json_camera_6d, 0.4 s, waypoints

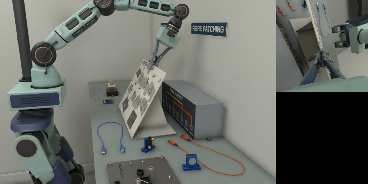R 65 -119 1178, -47 87 14, -86 -42 -30, 2. Base. Camera 460, -1 -96 -27
{"arm": {"position": [0.065, -0.119, 1.178], "rotation": [0.200, 0.260, -0.945, -0.858, -0.418, -0.297], "gripper": 0.002}, "base": [0.000, 0.000, 0.000]}

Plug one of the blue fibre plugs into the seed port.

{"arm": {"position": [0.038, -0.121, 1.172], "rotation": [0.200, 0.261, -0.945, -0.857, -0.420, -0.297], "gripper": 0.000}, "base": [0.000, 0.000, 0.000]}
